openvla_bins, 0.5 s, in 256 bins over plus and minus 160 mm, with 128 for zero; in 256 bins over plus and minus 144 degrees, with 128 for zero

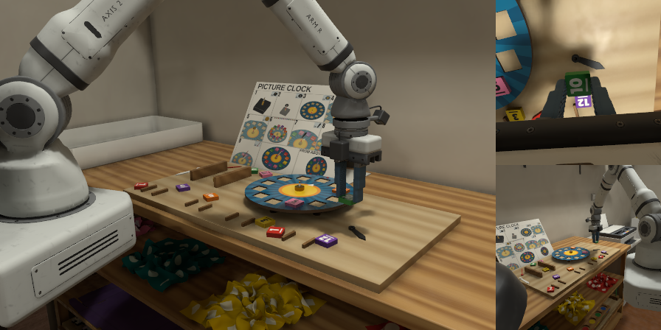R 203 57 886, 4 96 26, 64 18 -75, 31. Base. Camera 1201, -3 -96 -27

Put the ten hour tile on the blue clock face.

88 100 232 130 160 137 49 128 128 128
